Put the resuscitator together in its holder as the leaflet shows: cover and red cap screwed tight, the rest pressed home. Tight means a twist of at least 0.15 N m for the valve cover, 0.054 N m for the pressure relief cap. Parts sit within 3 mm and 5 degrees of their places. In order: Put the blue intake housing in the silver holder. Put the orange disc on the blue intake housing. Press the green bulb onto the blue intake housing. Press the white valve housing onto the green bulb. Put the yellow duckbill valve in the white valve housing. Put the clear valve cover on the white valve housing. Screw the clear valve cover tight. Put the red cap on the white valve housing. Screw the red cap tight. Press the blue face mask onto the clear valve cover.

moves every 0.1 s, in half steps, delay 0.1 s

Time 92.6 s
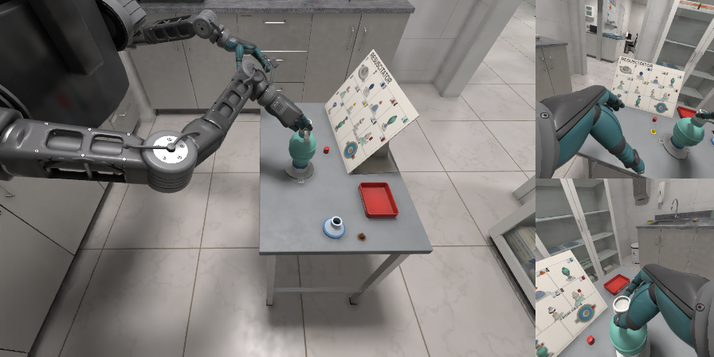C551 R528631412558575531548499412025t516520625i515576625m507544564r490543556e449595339 L486622476535572440413501450096t515513623i521396625m504394625r488393622e359606509

Rt499495500i500503500m500498507r500498507
R500498500t499499500m499500506r500499506
R492488497r500500504
R481476490i500499500m500501503r500500503
R468458482
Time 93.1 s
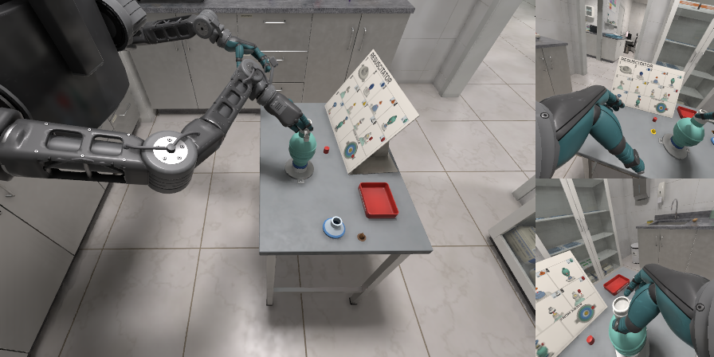C551 R527629412558575531548499412031t515515625i515579625m506543573r490540565e450595337 L486622476535572440413501450096t515513623i521396625m504394625r488393622e359606509

R459446477e512476459
R464450479e514466463
R475464484e511468472
R486482492
hold
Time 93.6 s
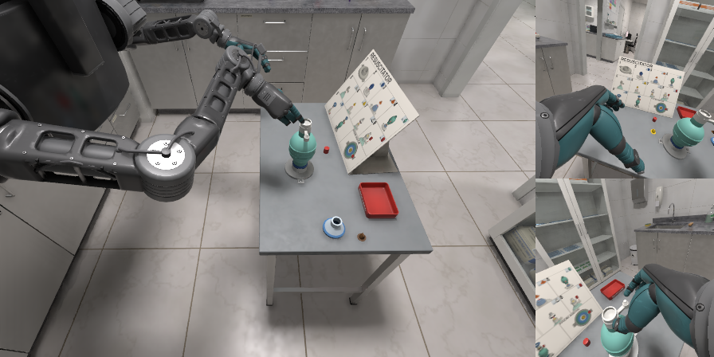C551 R519618407558575531548499412031t515515625i515578625m507544574r490541566e452589329 L486622476535572440413501450096t515513623i521396625m504394625r488393622e359606508

hold
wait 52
Li499498499m500509500r500504500
Li497498499m500535493r500529499
Li495498499m501555471r501557481
Lm502548454r502557456
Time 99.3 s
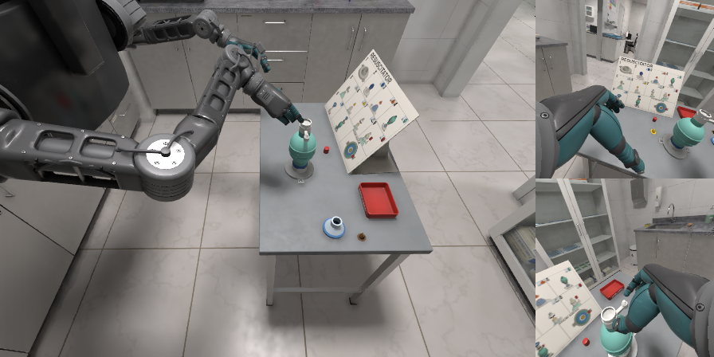C551 R519618407558575531548499412031t515515625i515578625m507544574r490541566e452589330 L486622476535572440413501450090t515513623i519397625m504419622r488413622e359606508

Li497498499m502526462r502535451
Lr502511468
Lm500502493
Lm500500495r500500494
R500500496500498500500 L502504499t500487502i500507502r500499495e503508497
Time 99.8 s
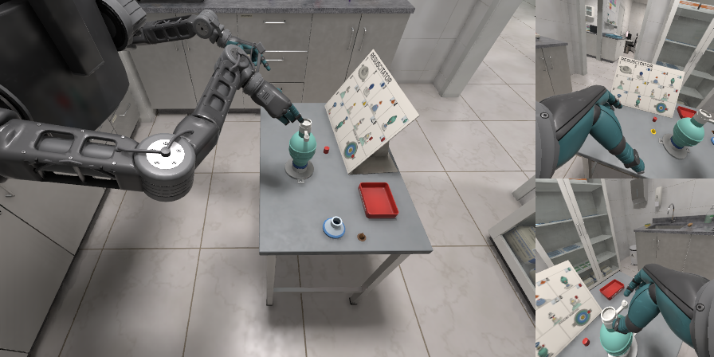C551 R519618407558575531548499412031t515515625i515578625m506544574r490541566e452589330 L486622476535572440413501450072t515512623i515395624m506457577r490461570e359606508

R498502484500494500500 L509510495t500483502i500511502e510528488
R496502461500488500500 L518522487500498500500t500485501i500512501e521544481
R491506431502476499500 L534540472497494499500t500490500i500511500
R487508404502466499500 L548558462497490499500t500490499i500510499
R485510382502460499500e456498328 L560574456497488499500t500487500i500511500
